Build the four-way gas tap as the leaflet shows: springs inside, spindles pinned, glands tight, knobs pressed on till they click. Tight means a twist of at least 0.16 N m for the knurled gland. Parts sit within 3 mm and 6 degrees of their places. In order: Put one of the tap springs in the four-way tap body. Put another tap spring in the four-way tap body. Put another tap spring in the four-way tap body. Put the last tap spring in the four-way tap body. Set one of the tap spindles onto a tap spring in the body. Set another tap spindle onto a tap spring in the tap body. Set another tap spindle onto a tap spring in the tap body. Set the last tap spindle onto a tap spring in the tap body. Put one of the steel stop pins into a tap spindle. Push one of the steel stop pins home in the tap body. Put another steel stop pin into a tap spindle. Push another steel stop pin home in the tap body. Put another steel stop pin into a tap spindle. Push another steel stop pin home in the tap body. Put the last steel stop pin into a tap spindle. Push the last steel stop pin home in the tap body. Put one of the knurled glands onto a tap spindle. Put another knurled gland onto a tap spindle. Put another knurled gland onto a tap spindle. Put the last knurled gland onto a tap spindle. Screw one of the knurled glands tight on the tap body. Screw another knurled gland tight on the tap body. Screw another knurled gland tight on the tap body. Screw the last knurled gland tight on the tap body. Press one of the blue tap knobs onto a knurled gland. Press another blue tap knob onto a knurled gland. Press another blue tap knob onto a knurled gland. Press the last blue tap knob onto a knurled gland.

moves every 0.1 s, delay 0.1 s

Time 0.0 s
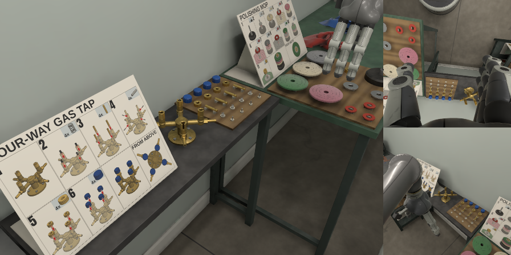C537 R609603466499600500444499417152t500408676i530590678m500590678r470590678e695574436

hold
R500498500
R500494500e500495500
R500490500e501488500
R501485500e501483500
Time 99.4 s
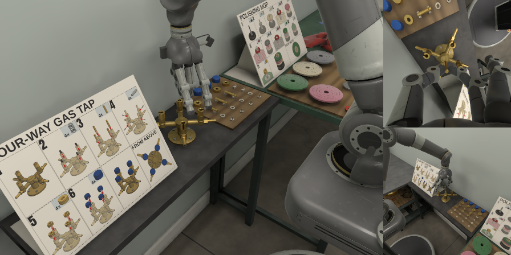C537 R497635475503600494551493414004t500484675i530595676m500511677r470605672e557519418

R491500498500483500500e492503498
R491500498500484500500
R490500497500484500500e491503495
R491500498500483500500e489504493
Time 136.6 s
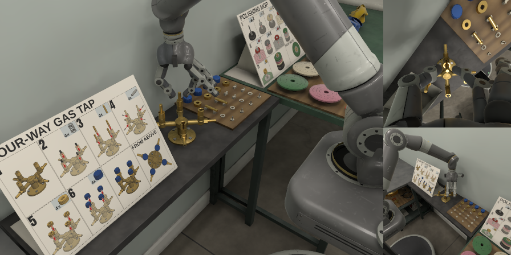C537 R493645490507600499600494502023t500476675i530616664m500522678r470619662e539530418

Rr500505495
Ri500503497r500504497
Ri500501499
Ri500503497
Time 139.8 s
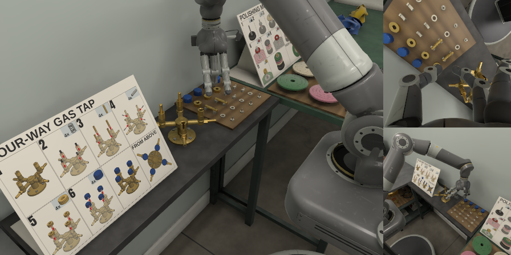C537 R521645512503600491506491401021t500477675i530621660m500521678r470624657e537537429

R507509508500516498500e499506509
R507508507500516499500i500503497
R507509507499516499500
R507510508499516499500
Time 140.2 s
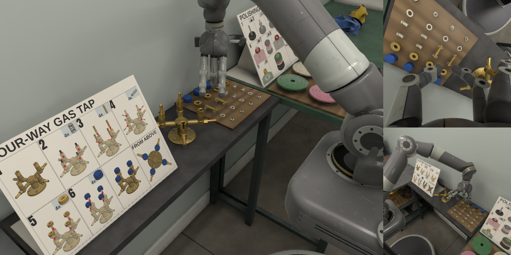C537 R524650515503599489480490402021t500477675i530620662m500521678r470623658e537540433

R507509508500516498500t500501500i500505495m500498500r500501499
R507509507500516498500t500504499i500504497m500493498r500499500
R507509507500517499500t500501500i500505495m500498499r500501499
R508509508500517499500t500500501m500501501r500503497
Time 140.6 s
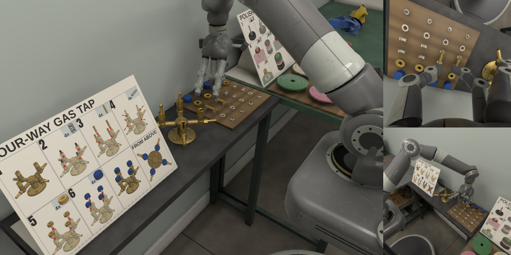C537 R527654518503599488455490411015t500478675i530621660m500517677r470620661e535544437

R507511507500514498500i500503497r500503497
R504517504499511498500m500502501r500505496
R501521502499507499500
R501519501499504499500r500503497
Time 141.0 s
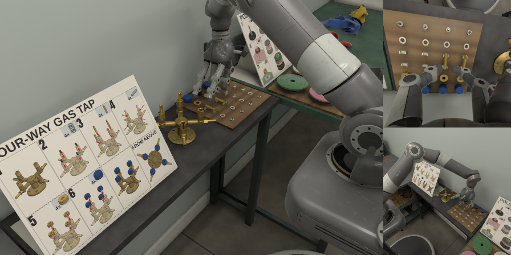C537 R529661521503599486440491420019t500477676i530625657m500520678r470622660e534550441

R500513500499503499500r500504497
R500506500
R500501500
Rr500501499
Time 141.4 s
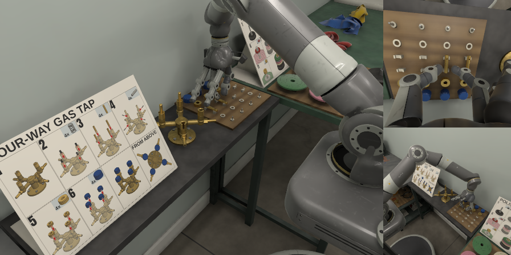C537 R529665521503599485438491422019t500477676i530625657m500520678r470624657e533552443

hold
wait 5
R500502500
R500505500
R500507500
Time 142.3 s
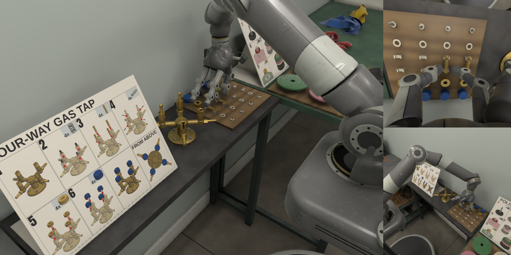C537 R529665520503599485438491422019t500477676i530625657m500520678r470624657e533553443

R500508500
R500508499
R499507499
R499505500
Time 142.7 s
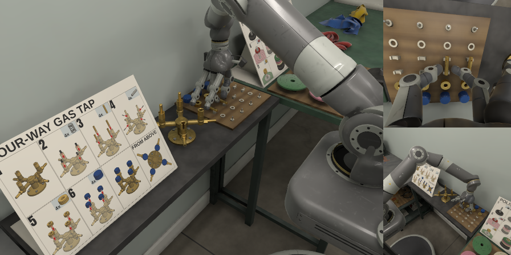C537 R529669520503599485438491422019t500477676i530625657m500520678r470624657e532554444

R500503500
hold
hold
Rt500503500m500497500
